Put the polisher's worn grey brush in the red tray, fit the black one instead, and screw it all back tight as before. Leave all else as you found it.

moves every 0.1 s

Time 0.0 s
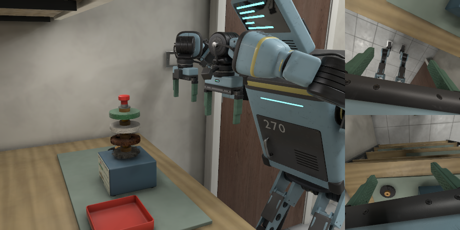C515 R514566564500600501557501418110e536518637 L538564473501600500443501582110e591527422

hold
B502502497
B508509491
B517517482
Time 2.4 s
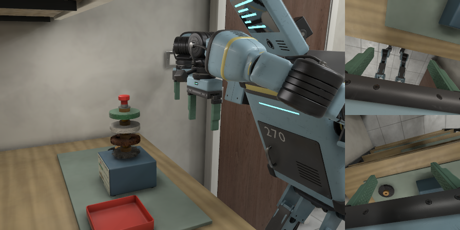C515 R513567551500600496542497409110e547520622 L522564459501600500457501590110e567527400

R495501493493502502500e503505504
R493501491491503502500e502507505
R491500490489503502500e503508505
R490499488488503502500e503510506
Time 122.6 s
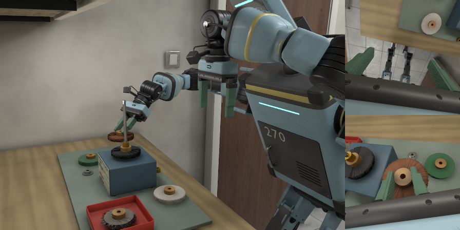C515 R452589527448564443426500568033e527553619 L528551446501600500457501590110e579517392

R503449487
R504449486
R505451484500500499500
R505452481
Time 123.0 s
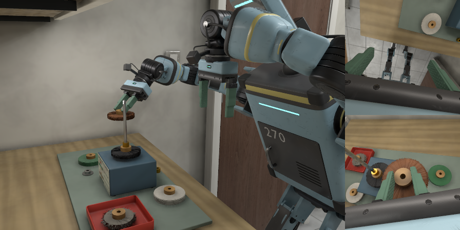C515 R453569522448564443426500567033e523546615 L529551446501600500457501590110e578517392

R506453478
R507456474e487475479
R508459470e487473476
R509463466e488474475
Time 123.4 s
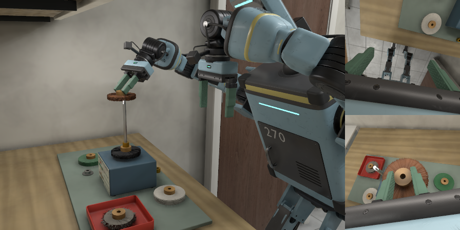C515 R456550511449565444426500567033e517536606 L528551446501600500457501590110e579517392

R510475462e488477473
R510487461
R508501470
R505511482
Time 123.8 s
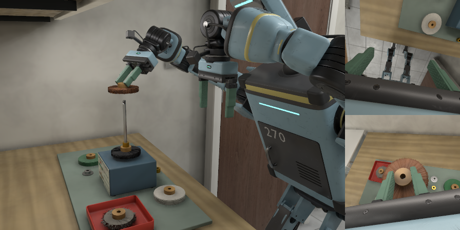C515 R460541496449565444426500567033e513528595 L529551446501600500457501590110e579517392

R502512492
R500508498
R500506500
R500506500
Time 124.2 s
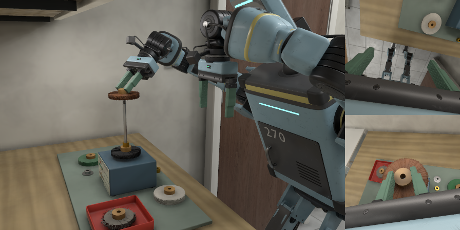C515 R461545492449565444426500567033e512529594 L528551446501600500457501590110e579517392

R500506500
R500506501
hold
R500501500
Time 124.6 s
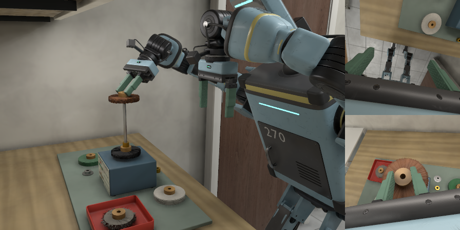C515 R461548493449565444426500568033e512530595 L528551446501600500457501590110e579517392

hold
hold
R500509500
R500520500
R500533500e500509506
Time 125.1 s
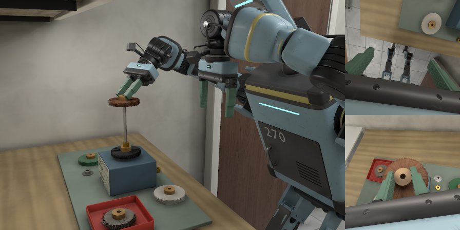C515 R461552492449565444426500568033e511532595 L529551446501600500457500590110e579517392

R500542500
R500547500
R500548500
R500542501
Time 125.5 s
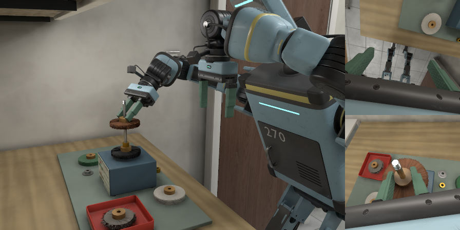C515 R461571492449565444426500567033e510538597 L528551446501600500457501590110e579517392

R501534501
R501523500e499505500
R500515500
R500506500
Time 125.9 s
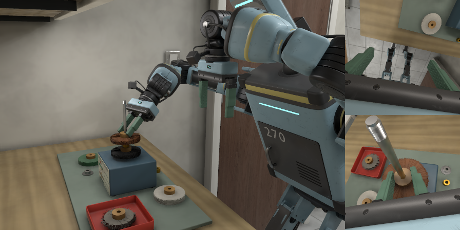C515 R461582492449564443426500567033e510542598 L528552446501600500457501590110e579517392

hold
hold
R500501500500500500518
hold
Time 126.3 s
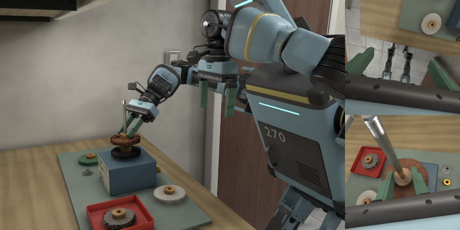C515 R461583493449565443426500567041e510542598 L529551446501600500457501590110e579517392

hold
hold
R503496503
R507491508
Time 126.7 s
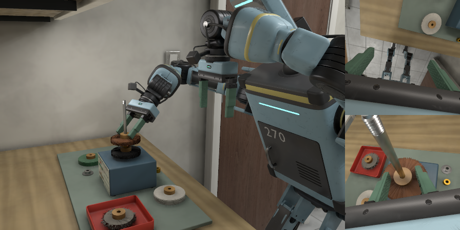C515 R461583493449565443426500567051e510542598 L529551446501600500457501590110e579517392

R509487514500499500497
R507486521500497500500
R499491528500495500496
R488500535500493500500
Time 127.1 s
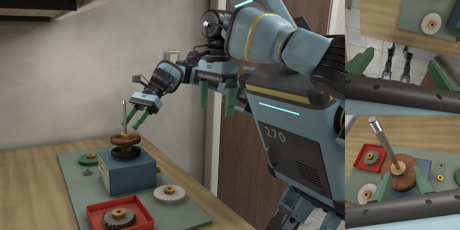C515 R464577500450564442424500565044e516544607 L529551446501600500457500590110e579517392

R477510535500491500495
R470519530500490500500
R467527522500491500500
R466533514500491500500
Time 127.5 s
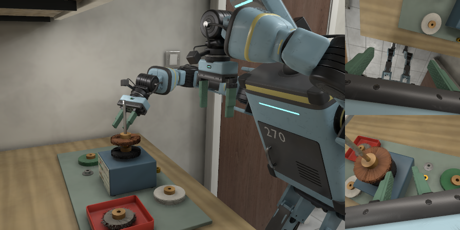C515 R452584514459564435416501554039e520549612 L529551446501600500457500590110e579517392

R467537507501490501500e486505486
R470540502501490501500
R474541500500491501500
R481544498500491500500
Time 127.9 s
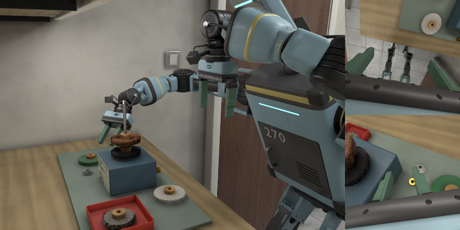C515 R440599516467565431410500543039e513554605 L529551446501600500457501590110e579517392

R488539498500493500500
R495530498500495500500
R499518499
R500507500
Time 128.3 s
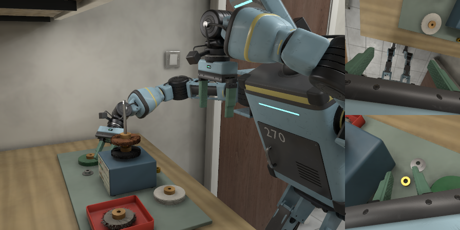C515 R436614515474564428406501534039e509560600 L528551446501600500457501590110e578517392

R500501501500500501500
hold
hold
R500510500
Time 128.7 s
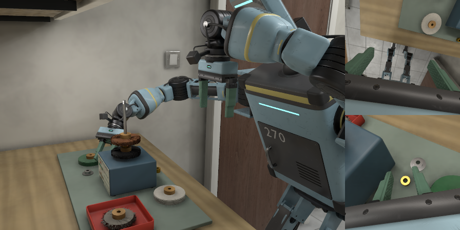C515 R436615516474564428406500534039e510561600 L529551446501600500457501590110e578517392

R500520500
R500522500
R500516500
R500508500
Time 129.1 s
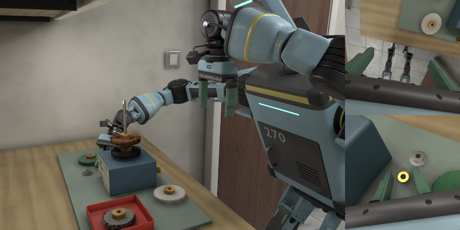C515 R436622516474564428406500534039e509564599 L528551446501600500457501590110e578517392

hold
R500500500
R500500500500500500470
hold
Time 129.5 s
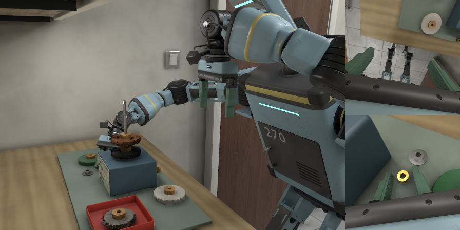C515 R436623516474564428406500534034e509565599 L529551446501600500457501590110e579517392

R500500500
hold
hold
hold
R500488499500501500500
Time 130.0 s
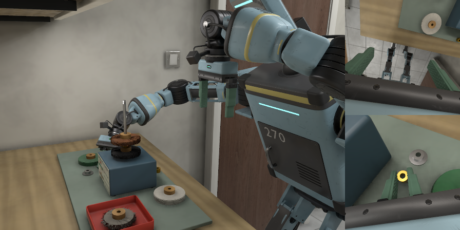C515 R436623516474564428406500534019e509565599 L529551446501600500457501590110e579517392

R501475499500502500500
R502460497500504500500
R504451496500506500500e505471508
R506445494500506500500e506470508
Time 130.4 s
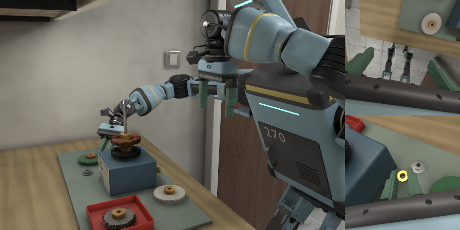C515 R437608515470564430408500540019e511556602 L529551446501600500457501590110e579517392

R507444493500507500500
R509448492500507499500
R509444490500507500500
R511446489500507500500
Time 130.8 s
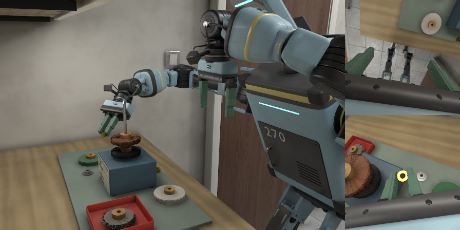C515 R440584511463564433413500549019e513546604 L528551446501600500457501590110e579517392

R513446488500507499500
R515447487500507499500e502476495
R516449485500507500500e502474493
R519451482500507500500e501476491
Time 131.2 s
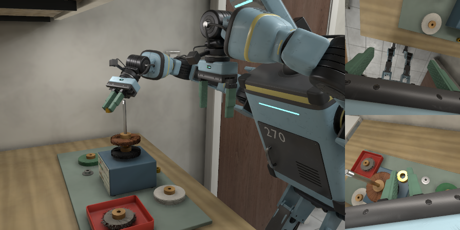C515 R446562506456564438418500558019e514536602 L528552446501600500457501590110e578517392

R523454479499506500500e499479488
R526464476499506500500e497484487
R527476476500506500500e495489486
R522494480500505500500e494496488
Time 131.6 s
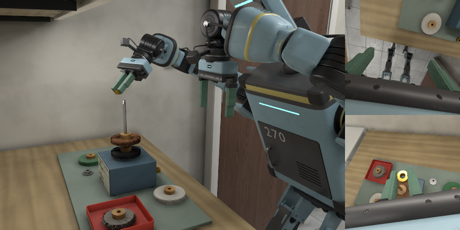C515 R457546496450564442424500565019e513529597 L529551446501600500457501590110e579517392

R515508486500503499500e495502493
R507511494
R502508498
R500507500500500500500
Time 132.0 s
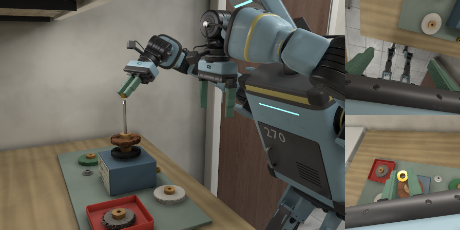C515 R461549492449565443426500567019e512530595 L528551446501600500457501590110e578517392

R500506500
R499506500
R500505500
R500503500
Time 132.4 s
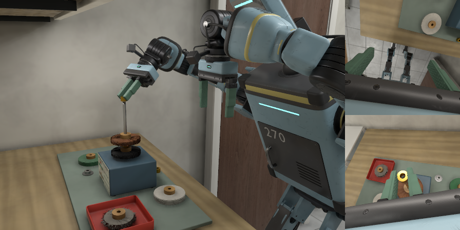C515 R461551492449565443426500567019e512531595 L529551446501600500457501590110e578517392

R500501500
hold
hold
R500511500
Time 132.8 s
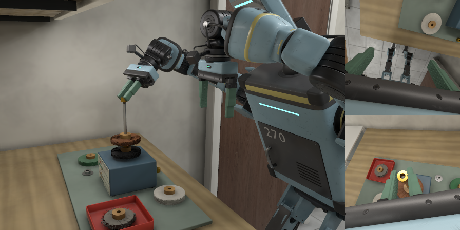C515 R461552492449564443426500567019e512531596 L529551446501600500457501590110e578517392

R500523500
R500537501
R500556501e497516504
R500552500e497515502
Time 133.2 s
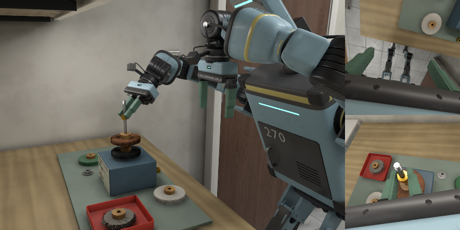C515 R461569492449565443426500567019e511537597 L528552446501600500457501590110e579517392

R501537500e498513503
R501528500e498510501
R500518500
R500508500500500500500
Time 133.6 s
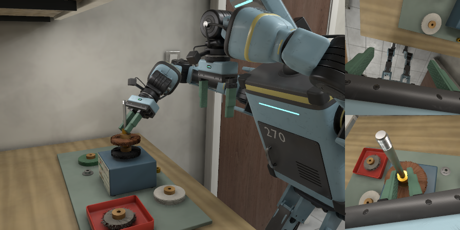C515 R461579492449564443426500567019e510541598 L528551446501600500457500590110e579517392

hold
hold
hold
R500500500500500500519
hold
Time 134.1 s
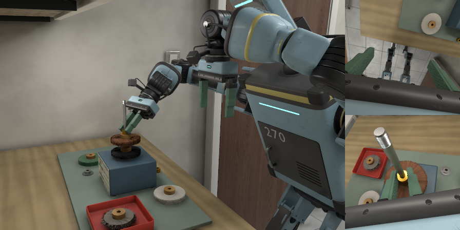C515 R461579493449564443426500567022e510541598 L529551446501600500457501590110e579517392

hold
hold
R501499501
R505494506
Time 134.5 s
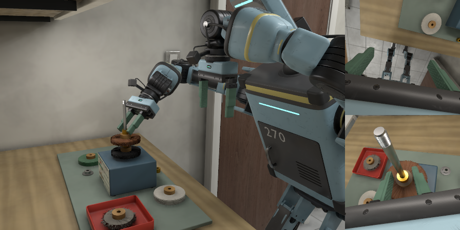C515 R461579493449564443426500567038e510541598 L529551446501600500457501590110e579517392

R510488510
R517486511500502500500
R523489508500504500506
R531498497500506500500
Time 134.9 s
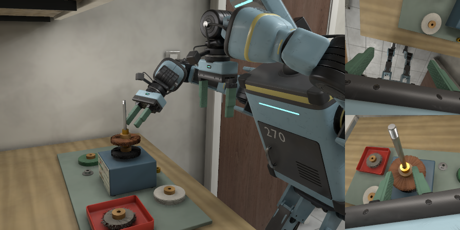C515 R467575496447564444427500569039e513541602 L529551446501600500457501590110e579517392

R538508485500508500504e491491483
R539517475500509500500e483487468
R535522470500509500500e477492456
R531528467500509500500e475496444
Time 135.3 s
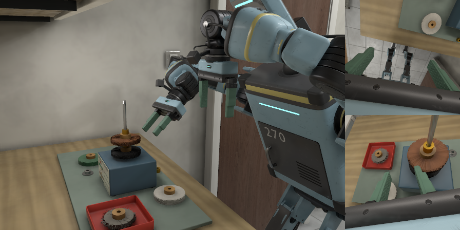C515 R484580488440564452437500578048e507537590 L529551446501600500457501590110e579517392

R527531467500510500500
R523535468500510499500
R519536469500509499503
R516542474500509500500e490522441
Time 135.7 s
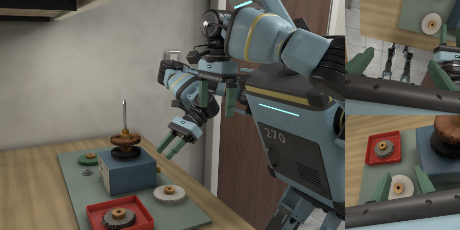C515 R493593476435564460448500585048e498541563 L529551446501600500457501590110e578517392

R511542480500509500500e495524450
R506536489500506500500e498522469
R502527496500503500500e499518485
R500514500
